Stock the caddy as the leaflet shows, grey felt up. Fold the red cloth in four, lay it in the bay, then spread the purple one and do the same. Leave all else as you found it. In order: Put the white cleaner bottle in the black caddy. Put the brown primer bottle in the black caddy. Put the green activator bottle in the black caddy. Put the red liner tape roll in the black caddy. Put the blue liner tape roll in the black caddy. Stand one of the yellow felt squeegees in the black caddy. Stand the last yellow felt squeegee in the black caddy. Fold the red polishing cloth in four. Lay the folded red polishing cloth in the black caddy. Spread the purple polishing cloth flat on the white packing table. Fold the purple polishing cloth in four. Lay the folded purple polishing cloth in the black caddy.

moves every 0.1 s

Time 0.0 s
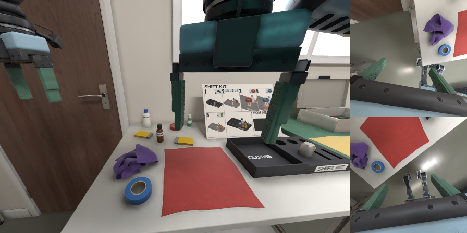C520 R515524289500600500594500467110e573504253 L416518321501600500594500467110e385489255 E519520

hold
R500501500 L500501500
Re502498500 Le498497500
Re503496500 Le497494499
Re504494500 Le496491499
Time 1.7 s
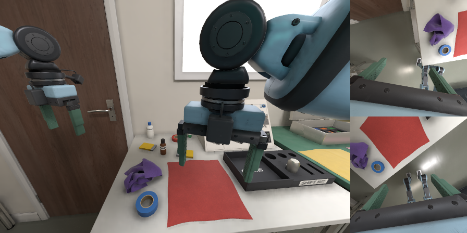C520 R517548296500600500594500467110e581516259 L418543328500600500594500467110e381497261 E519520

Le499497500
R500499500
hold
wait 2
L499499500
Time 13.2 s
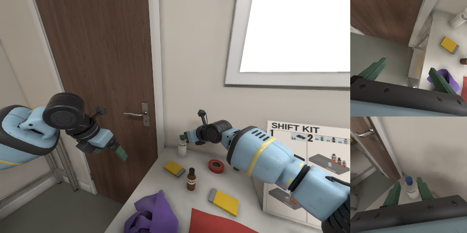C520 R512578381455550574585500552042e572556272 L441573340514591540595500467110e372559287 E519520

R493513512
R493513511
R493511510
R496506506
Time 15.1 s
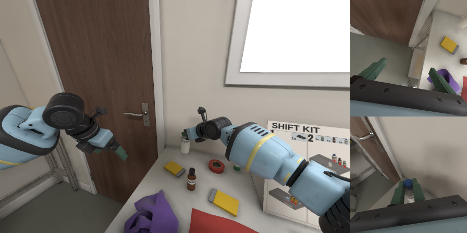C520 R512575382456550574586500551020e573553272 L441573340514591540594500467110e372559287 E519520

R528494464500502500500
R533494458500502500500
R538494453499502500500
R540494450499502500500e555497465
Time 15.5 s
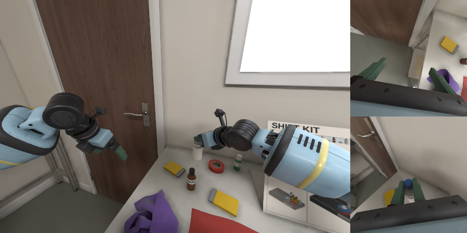C520 R527572364459550576588500548020e597552262 L441573340514591540594500467110e372559287 E519520

R541494449500503500500e552496460
R543494448500503500500e549496455
R543493447500502500500
R543494447500502500500
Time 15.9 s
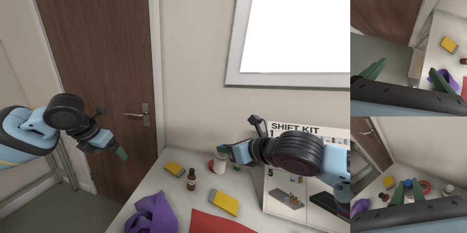C520 R543570344462550577590500544020e618551243 L441574340514591540594500467110e372559287 E519520

R542494448501502500500
R542493448501502500500
R542493447501502500500e527498436
R542494447501502500500e522496431
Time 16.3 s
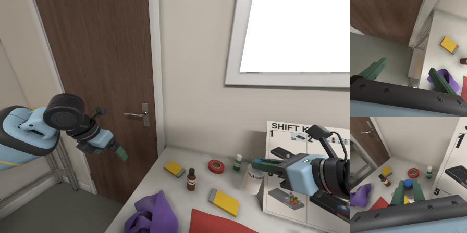C520 R563567319465549580591500541020e632551217 L441574340514591540594500467110e372559287 E519520

R543494448501502500500
R543494448500502500500
R545495449500502500500
R548495452501502500500
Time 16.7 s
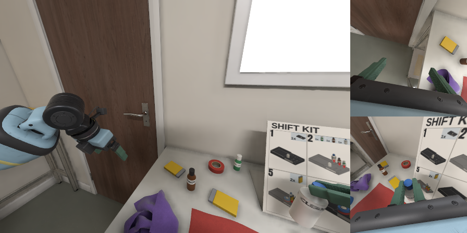C520 R582564297468549581593500537020e637551186 L441574340514591540594500467110e372559287 E519520

R551497456500502500500
R555499460500503500500
R558501464500503500500e483504447
R560501466500504500500e482506457
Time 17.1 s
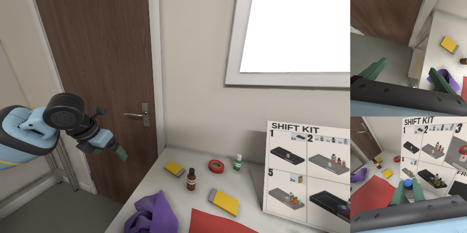C520 R604564279471549582594500533020e631553159 L441574340514591540594500467110e372559287 E519520

R558502468499504500500e484507466
R554503470499503500500e487506475
R541508478500502499500e490504483
R523517488e494503490
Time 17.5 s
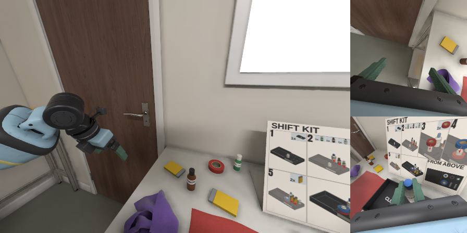C520 R627566267475549583596500529020e625555147 L441573340514591540594500467110e372559287 E519520

R509518495499501500500
hold
hold
hold
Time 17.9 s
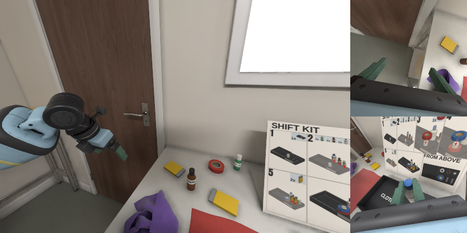C520 R629570265475550583596500528020e624556146 L441573340514591540595500467110e372559287 E519520

hold
R500503500501500500500
R501507500
R501510499
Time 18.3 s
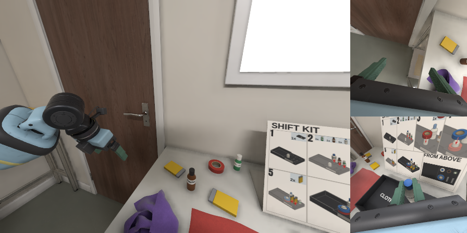C520 R629572265475550583596500528020e624556146 L441573340514591540595500467110e372559287 E519520

R501512499
R500514500
R500516500
R500515500
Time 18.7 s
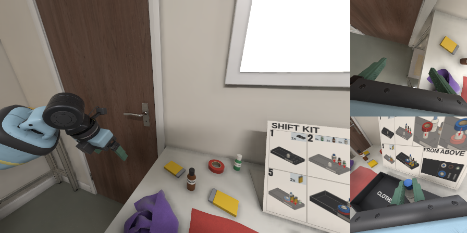C520 R629578265475550583596500528020e623556145 L441573340514591540594500467110e372559287 E519520

R500513500
R500508500
R500503500500500500513
R500500500
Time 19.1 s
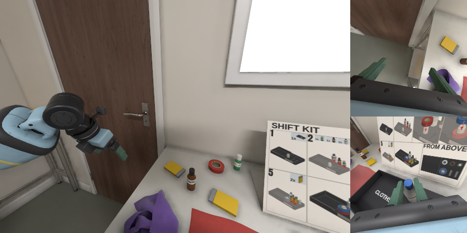C520 R629582265475550583596500528027e623556145 L441573340514591540594500467110e372559287 E519520

hold
hold
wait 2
R500487496
R497476494500500500509
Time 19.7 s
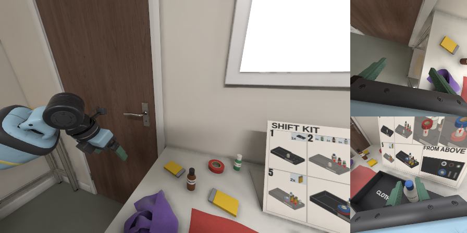C520 R629578264476549583596500528034e623556144 L441573340514591540595500467110e372559287 E519520

R481480505495500499500
R464491519490500497500e514492523
R452499530487500496500e522494539
R448502533486500496500
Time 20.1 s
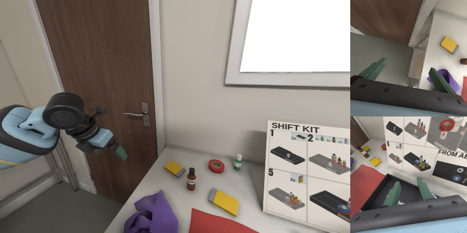C520 R613574273478562575596500529042e628553153 L441573340514591540595500467110e372559287 E519520

R447502534487500496500
R447503534487501496500
R447502534486501496500
R447502534486500496500e505491587 Le500499500
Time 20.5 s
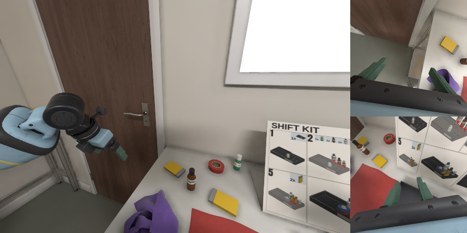C520 R590575288482577561596500528042e636552184 L441573340514591540595500467110e372559287 E519520

R447502534487500496500
R446501533487500496500
R446502533487500496500
R446502533487500496500e466483578
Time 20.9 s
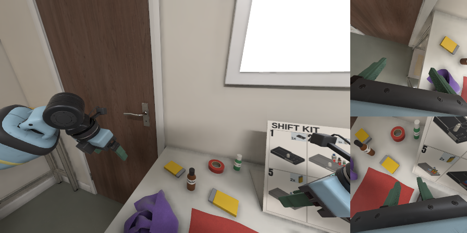C520 R567576302487589544596500528042e630546222 L441573340514591540595500467110e372559287 E519520

R446501533486500496500e457481572 Le499498499
R446500533487500496500e450483566
R446501532487500496500e444486559 Le501503501
R447501532487500496500e438489553
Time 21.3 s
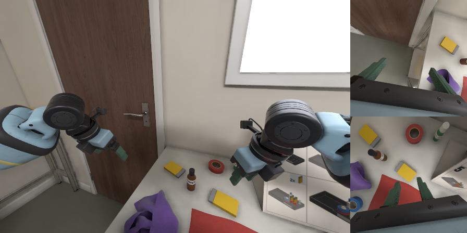C520 R544577316493597525596500528042e609539251 L441574340514591540595500467110e372559287 E519520

R449502531487500496500e435492545
R450500531488500497500e431491537
R456500527490500497500
R463500523492499497500
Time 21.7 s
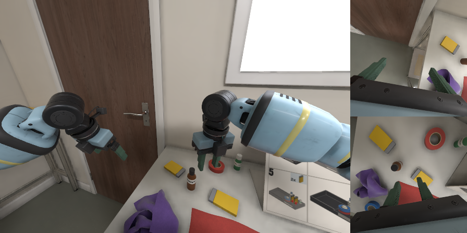C520 R524576329498600508596500528042e580535267 L441573340514591540595500467110e372559287 E519520

R467500521493499498500
R476508515494500499500
R485515509497500499500
R495512505
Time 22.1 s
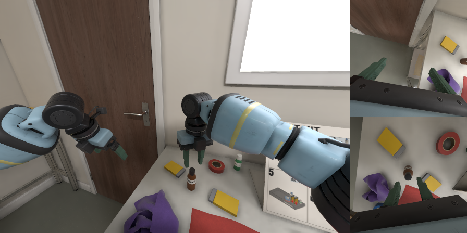C520 R515580334500600500596500529042e560537272 L441573340514591540595500467110e372559287 E519520

R499505502500500500500
hold
hold
R500510501
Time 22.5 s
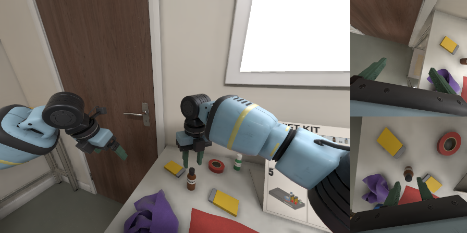C520 R515581334500600500596500529042e559538272 L441573340514591540594500467110e372559287 E519520

R500519501
R500522501
R500519500
R500512500
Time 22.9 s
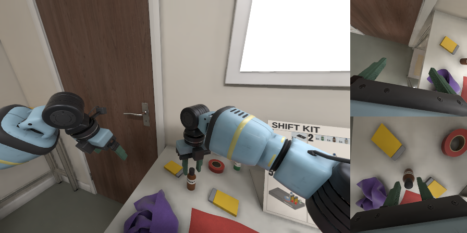C520 R515590334500600500596500528042e560542273 L441573340514591540595500467110e372559287 E519520

R500504500
hold
R500500500500500500460
R500500500500500500460
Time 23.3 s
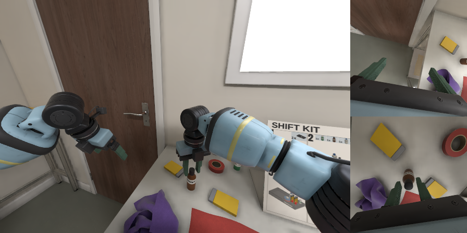C520 R515590334500600500596500528030e561543273 L441573340514591540595500467110e372559287 E519520

R500500500500500500462
hold
hold
hold
R502485499e501489499
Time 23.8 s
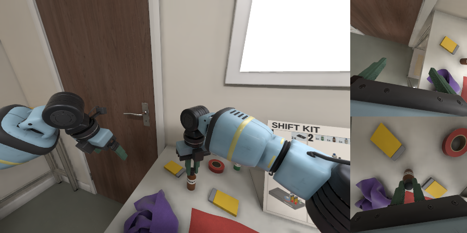C520 R515590334500600500596500529019e561543273 L441573340514591540594500467110e372559287 E519520

R506472496e506483496
R522471488501501500500e527483494
R540479480501502500500e551489488
R553484475500503501500e562493482
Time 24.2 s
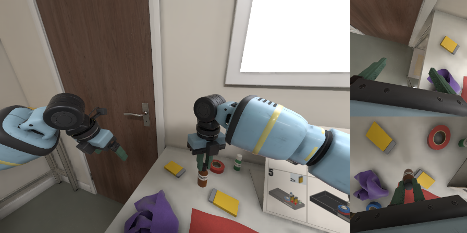C520 R527579329500600502596500527019e572537270 L441574340514591540594500467110e372559287 E519520

R558484472500503501500e563493476
R560487470500503500500
R560487470500503500500
R560489470501503500500
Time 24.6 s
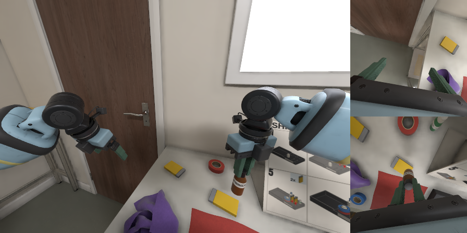C520 R552573316499600503597500522019e598535259 L441573340514591540594500467110e372559287 E519520

R560490470501503499500e547498462
R561490470501502499500e543497459
R561490470501502499500e540500456
R561491470501502499500e535502456
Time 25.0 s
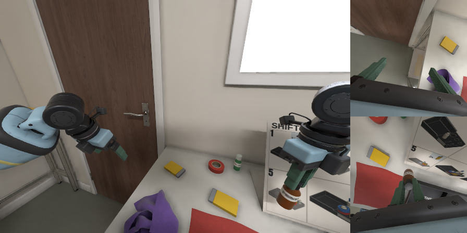C520 R575570305501600505598499520019e617535241 L441573340514591540594500467110e372559287 E519520

R560491470500502499500
R559490470500502499500
R559490470501502499500
R560491470501502499500
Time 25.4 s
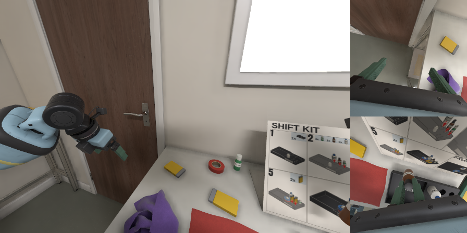C520 R604565290502600506599497516019e629538222 L441573340514591540594500467110e372559287 E519520

R560491471501503499500e515503458
R559491471501503499500
R558492469501502499500
R556500465500503500500
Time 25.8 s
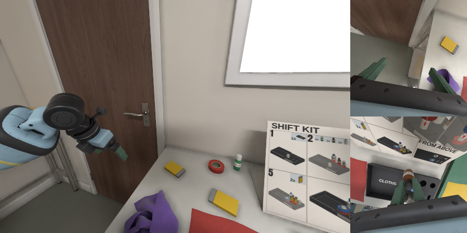C520 R626563279503600508599496513019e634540205 L441574340514591540594500467110e372559287 E519520

R551508461498505501500
R537520458495507502500
R522528461494508503500
R511531474495505502500
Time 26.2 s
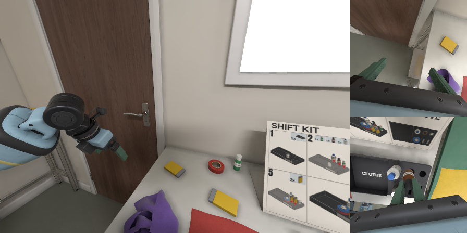C520 R644572260500600501600500503019e636546190 L441574340514591540594500467110e372559287 E519520

R504527488
R501516496
R500505499
hold
hold
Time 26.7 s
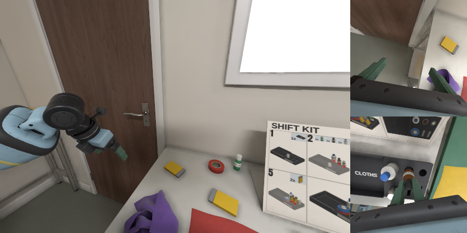C520 R644578258500600500600500503019e636548186 L441574340514591540595500467110e372559287 E519520

R500503501500500499500
R501507502
R501510502500500499500
R500512501
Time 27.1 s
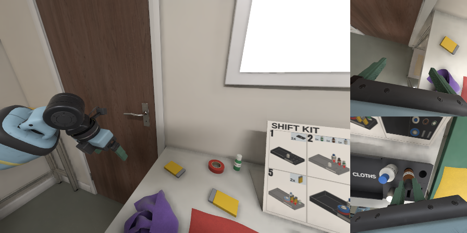C520 R645580259501600500600499502019e636549186 L441574340514591540595500467110e372559287 E519520

R500514500
R500516500
R500516500
R500514500
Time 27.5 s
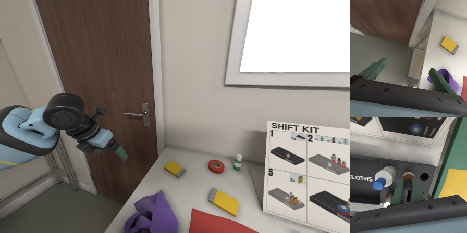C520 R644587259501600500600499503019e636551184 L441574340514591540594500467110e372559287 E519520

R500508500
R500504500500500500513
hold
hold
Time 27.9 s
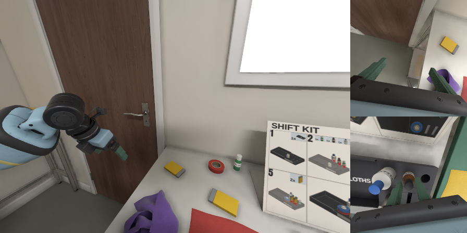C520 R644590259501600500600499503032e636551184 L441574340514591540594500467110e372559287 E519520

hold
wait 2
R499486500
R495473503500501500509e500491506 Le500499500
R483468512503505499500
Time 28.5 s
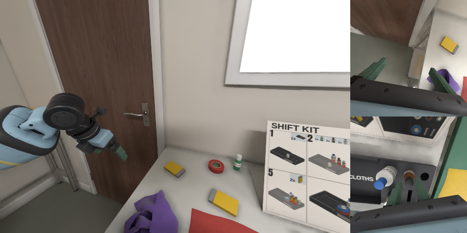C520 R644584259501600500600499502037e636550185 L441574340514591540594500467110e372559287 E519520

R470471521505510499500
R459475529506513499500
R452476534507515500500
R449479536508515500500e496485533
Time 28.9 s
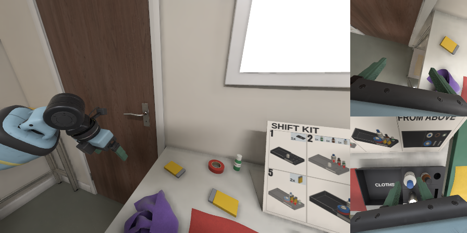C520 R630574269503600507599498487041e636545195 L441574340514591540595500467110e372559287 E519520

R449483536508515499500e494484535
R449490537507514499500e492486538
R448496538506513498500
R449503539506512498500
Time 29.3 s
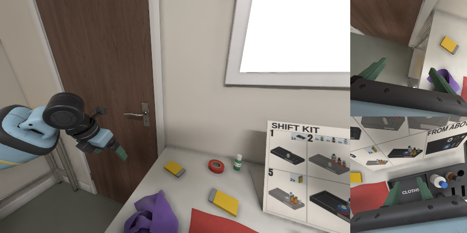C520 R605567287509598518593498463041e632539212 L441573340514591540595500467110e372559287 E519520

R449507539506512498500
R450509538505511498500e477492548
R449509539505511498500e471491550
R452509542506512498500e466493550
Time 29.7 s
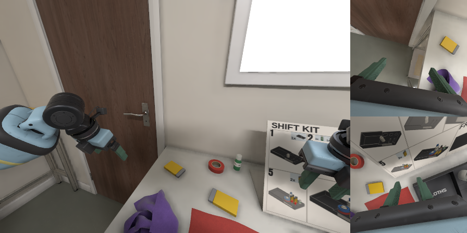C520 R586570302515596522586498450041e622535234 L441573340514591540595500467110e372559287 E519520

R456509545506512497500e462495548
R466510551506513496500e458496545
R476510557506515495500
R488510561506516495500
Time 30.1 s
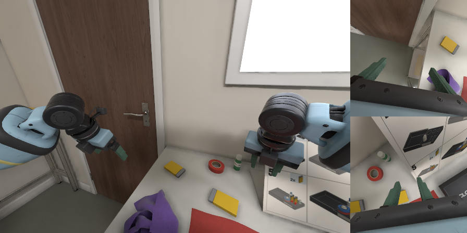C520 R569574322525593526575499434041e604534254 L441573340514591540595500467110e372559287 E519520

R497510561506515495500
R503508553506514495500
R504507546505512495500
R505508538505510496500
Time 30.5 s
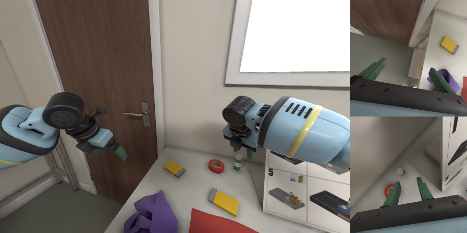C520 R567578349539589526557499418041e582537267 L441573340514591540595500467110e372559287 E519520

R507513527503506497500
R509516516
R507510507
R504503502501500500500
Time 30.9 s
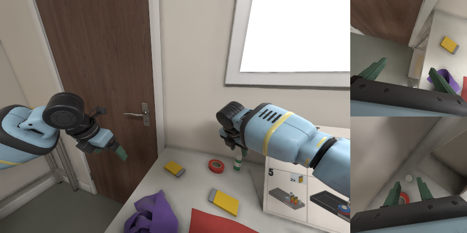C520 R569583356542587526552500415041e574541270 L441573340514591540595500467110e372559287 E519520

hold
hold
R503507502e500499500
R506514503e500503501
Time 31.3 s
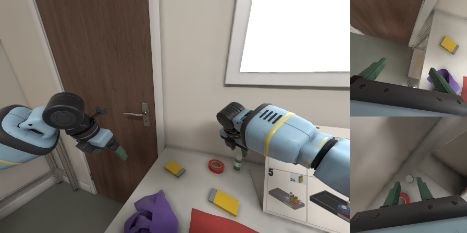C520 R570585357542587526552500415041e574541270 L441573340514591540594500467110e372559287 E519520

R506516504
R506516504
R505515503
R505512503
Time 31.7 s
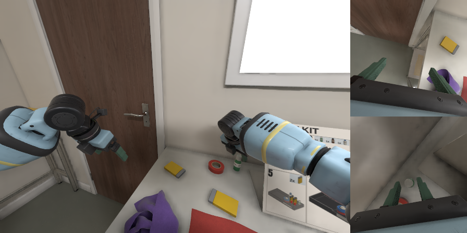C520 R572592358542587526552500415041e574545271 L441574340514591540594500467110e372559287 E519520

R503507502
hold
hold
R500500500500500500460
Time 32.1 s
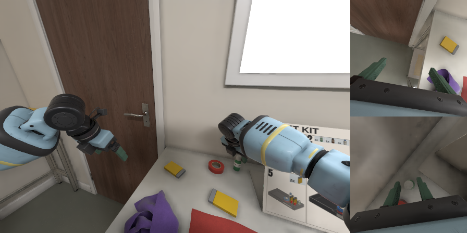C520 R573594359542587526552500415041e574546271 L441574340514591540595500467110e372559287 E519520

R500500500500500500460
R500500500500500500464
hold
hold
hold
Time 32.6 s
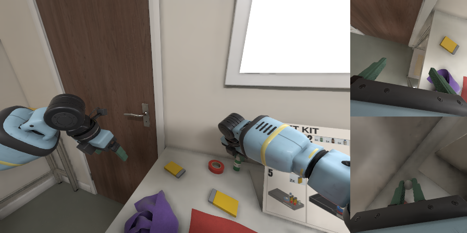C520 R573594359542587526552500415019e574546271 L441574340514591540595500467110e372559287 E519520

R500486498
R500472494
R497469481500501500500
R495474467
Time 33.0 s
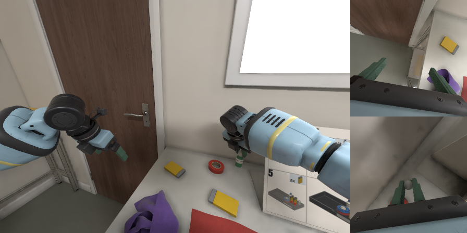C520 R572585355543587526552500415019e578542269 L441574340514591540594500467110e372559287 E519520

R495476456499502500500e537479481
R494476448499503500500
R492476442
R492474440499503500500e528473475
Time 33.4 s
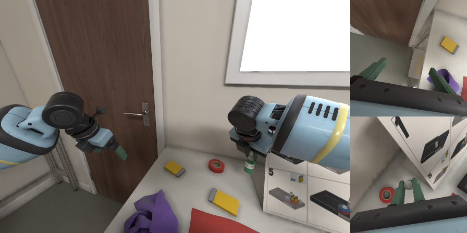C520 R569574334543586526550501413019e594532260 L441573340514591540594500467110e372559287 E519520

R492475438498503500500e520461472
R492475437498503500500e517463471
R498477437498503500500e520476471
R510477439499504500500e525483467
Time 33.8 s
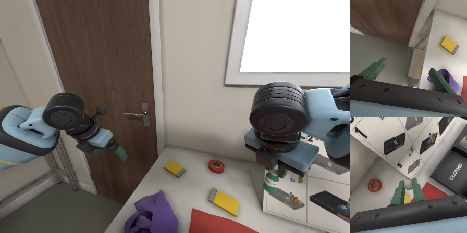C520 R567565311544587523547500412019e603519248 L441573340514591540594500467110e372559287 E519520

R526481446500504500500
R543487455500503500500
R555493465500503500500
R561496472500504500500e536514450
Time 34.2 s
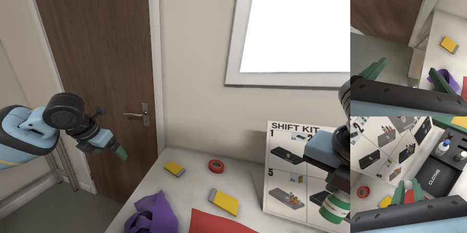C520 R583557288546586522543500410019e619519230 L441573340514591540594500467110e372559287 E519520

R563497475501504500500e532516448
R563497476501503500500e529523449
R562499475501503500500
R561501475501503499500
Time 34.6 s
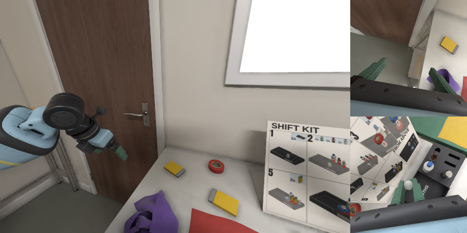C520 R610556278546586521538502408019e631529208 L441574340514591540594500467110e372559287 E519520

R561503474501503499500
R560507473500504500500
R559510472499504500500
R559512471499504500500
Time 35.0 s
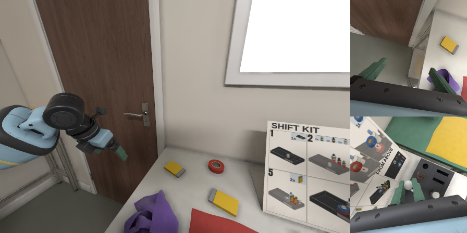C520 R636559266547586518534502406019e636540188 L441574340514591540594500467110e372559287 E519520

R554515472499504500500
R546518476499504500500
R533523483499503500500
R519530491
